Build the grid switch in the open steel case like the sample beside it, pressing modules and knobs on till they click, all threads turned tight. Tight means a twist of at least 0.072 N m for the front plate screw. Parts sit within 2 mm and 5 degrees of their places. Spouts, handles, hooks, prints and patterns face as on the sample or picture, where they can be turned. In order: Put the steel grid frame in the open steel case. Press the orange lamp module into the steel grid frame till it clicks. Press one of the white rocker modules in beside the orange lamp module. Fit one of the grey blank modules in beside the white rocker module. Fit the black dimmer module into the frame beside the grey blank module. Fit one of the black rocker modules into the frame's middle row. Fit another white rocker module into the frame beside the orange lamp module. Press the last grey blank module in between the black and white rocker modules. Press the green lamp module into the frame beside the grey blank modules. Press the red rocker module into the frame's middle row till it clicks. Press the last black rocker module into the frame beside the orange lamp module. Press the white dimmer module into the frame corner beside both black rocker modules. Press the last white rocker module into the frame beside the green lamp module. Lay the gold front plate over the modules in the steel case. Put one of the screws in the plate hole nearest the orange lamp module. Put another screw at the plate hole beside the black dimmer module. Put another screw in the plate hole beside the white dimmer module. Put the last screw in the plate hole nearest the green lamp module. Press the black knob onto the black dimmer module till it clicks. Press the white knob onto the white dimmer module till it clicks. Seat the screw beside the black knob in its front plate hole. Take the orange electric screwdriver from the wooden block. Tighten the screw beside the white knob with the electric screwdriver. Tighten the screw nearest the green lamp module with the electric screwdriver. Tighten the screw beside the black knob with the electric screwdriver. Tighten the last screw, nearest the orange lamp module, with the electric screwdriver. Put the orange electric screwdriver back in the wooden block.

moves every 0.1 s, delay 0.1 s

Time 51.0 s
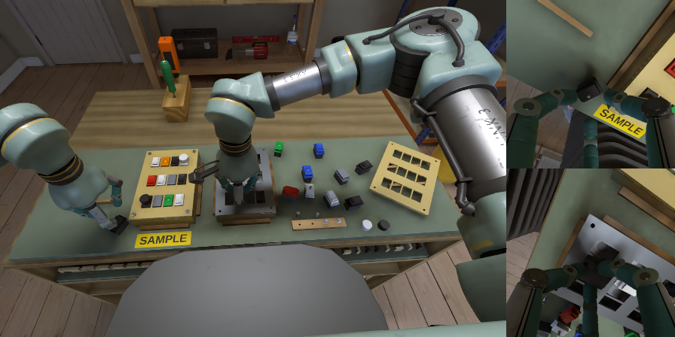C552 R490623324500600494492506600019t500484645i516509645m484509646e557542327 L417622310500600500539500592038t500527647i523487646m477486647e363551267 E496552

hold
hold
hold
R501500499t500502499i495499498m505498498 L501508499
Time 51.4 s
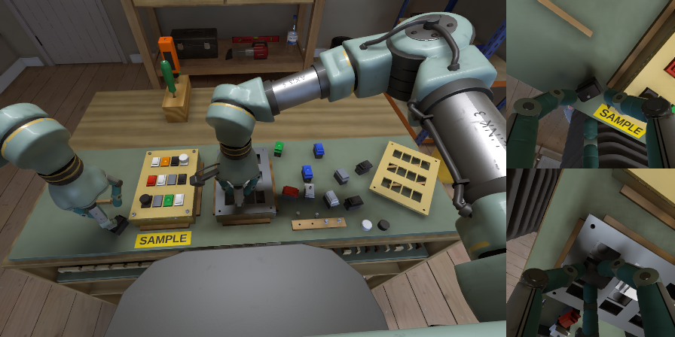C552 R490624324500600494492506600019t500485645i516509645m484509645e557542328 L417622310500600500539500592038t500527647i523487646m477486647e362552267 E496552

R501499499t500499500i500500501m500500501 L501516499500501500500
Rt500498500i501501500m499501500 L502522499
R501498499t500497500i502501500m498501500 L502522499
Rt500496500i503502500m497502500 L502519499500501500500
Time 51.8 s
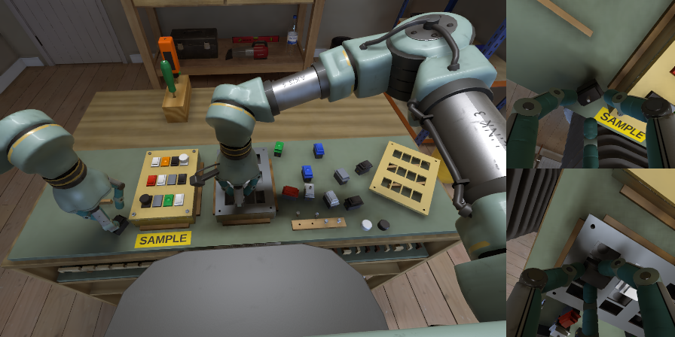C552 R490624324500600494492506600022t500483645i518509646m483509646e557542328 L417626310500600500539500592038t500527647i523487646m477486647e363554268 E496552

Rt500497500i503502500 L501516499
L501510499
Rt500497501m499501500
Rt500496501m499501500 L501501499
